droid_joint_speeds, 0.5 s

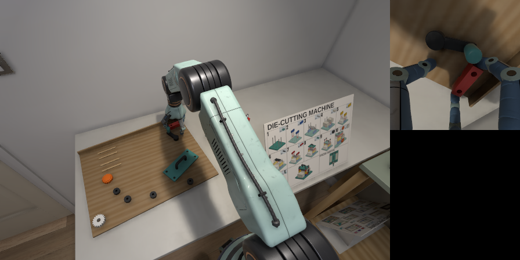R joints 16 54 66 2 52 -10, 593 -179 27, 0 0 -100, 99 -12 0, 74, tips 0 -43 147, 40 23 147, -40 23 147. Torso joints 273. Base. Head -39 48. Camera 34 160 721, 52 -42 -74, -63 -78 0

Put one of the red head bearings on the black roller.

[0.00, -0.01, 0.03, 0.00, -0.02, 0.00, 0.39, 0.000, -0.012, 0.000, 0.020, 0.006, 0.001, -0.022, 0.006, 0.001, 0.000, 0.000, 0.000, 0.000, 0.00, 0.00]
